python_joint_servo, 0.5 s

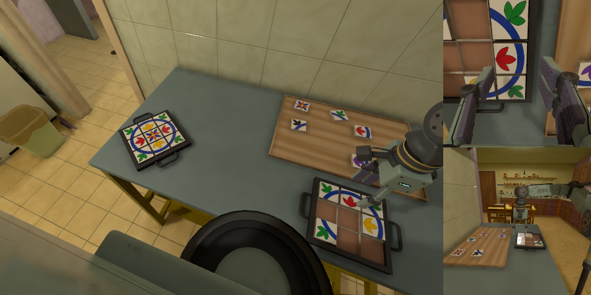R joints 105 108 -82 126 109 -85 113, 518 -238 66, 0 0 -100, 100 -3 0, 58. Torso joints 591. Base. Head 20 55. Camera 223 25 512, 54 20 -82, 35 -94 0
arm.servo_j([1.838, 1.888, -1.433, 2.202, 1.903, -1.489, 1.975])
arm.gripper.move(0.058)
torso.move(0.591)
base.move(0.000, 0.000, 0.000)
head.move(0.355, 0.960)

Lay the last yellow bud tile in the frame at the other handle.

arm.servo_j([1.623, 1.879, -1.530, 1.799, 1.878, -1.541, 1.853])
